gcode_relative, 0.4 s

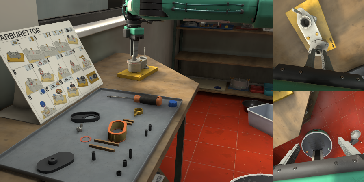R 487 -118 259, 0 0 -100, 0 -100 0, 110. L 727 140 111, 0 0 -100, -90 44 0, 19. Base. Camera -62 1171 404, 56 -75 -34, -80 -60 1

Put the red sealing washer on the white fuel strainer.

T2 G91 G1 X-1.2 Y1.7 Z12.8
